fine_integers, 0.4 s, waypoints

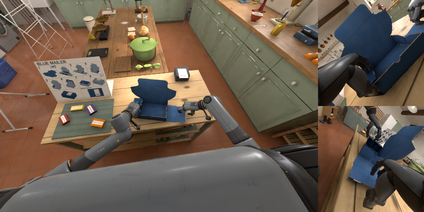R 446 -244 800, 7 16 -99, 42 89 17, 27, tips 17 17 107, 27 76 109, 6 44 75, -13 40 67. L 473 86 855, 26 -2 -96, -87 42 -25, 47, tips 16 -15 124, 26 -78 124, 6 -79 124, -15 -79 121. Head -8 59. Camera 115 -10 1493, 51 -7 -85, -14 -99 0
44602,-24402,79995,6690,30248,2598,2703,1743,1663,10747,2666,7612,10865,560,4420,7520,-1308,4012,6715,47277,8643,85482,-15674,24629,-2393,4705,1637,-1502,12351,2640,-7813,12411,560,-7899,12436,-1545,-7893,12100,-1400,10267

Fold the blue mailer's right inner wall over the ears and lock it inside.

44894,-23152,78303,6695,30223,2723,2724,1753,1704,10758,2664,7615,10860,560,4427,7519,-1310,4010,6722,47027,8814,84369,-15867,24814,-2122,4457,1647,-1486,12352,2640,-7813,12511,560,-7296,12538,-1583,-7908,12102,-1400,10267
